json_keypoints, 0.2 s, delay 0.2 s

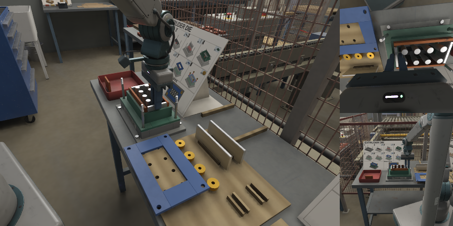R 523 -43 97, 0 0 -100, 37 93 0, 11. Base. Camera 143 -404 427, 64 51 -57, 64 -76 3
{"arm": {"points": [523.5, -43.8, 216.6, 517.5, -57.9, 96.6, 528.9, -28.7, 96.7]}, "base": [0.0, 0.0, 0.000]}

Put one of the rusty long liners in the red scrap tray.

{"arm": {"points": [521.8, -34.1, 250.1, 511.7, -45.6, 130.0, 531.8, -21.5, 130.1]}, "base": [0.1, 0.0, 0.000]}
